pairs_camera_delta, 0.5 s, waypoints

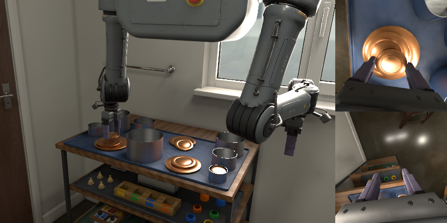R 425 129 950, -3 96 29, -48 24 -85, 55. L -276 109 1360, -3 95 30, 46 -25 85, 76. Base. Camera 576, 3 -96 -29

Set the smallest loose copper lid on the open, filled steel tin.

R: position x=+0 y=+0 z=+0 | L: position x=+62 y=-59 z=-57 rotation rx=-0.1 ry=+0.0 rz=+0.0 grip=-6
